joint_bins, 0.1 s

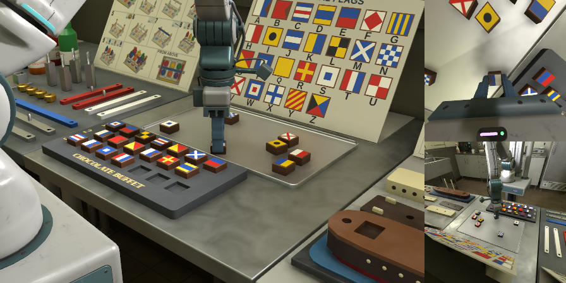R joints 7 44 27 106 -32 37 -95, 544 120 25, 0 0 -100, -71 -70 0, 29. Torso joints 528. Camera -62 -542 423, 61 68 -41, 74 -67 -2

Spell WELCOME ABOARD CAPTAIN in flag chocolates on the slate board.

129 125 130 128 130 131 127 0 128
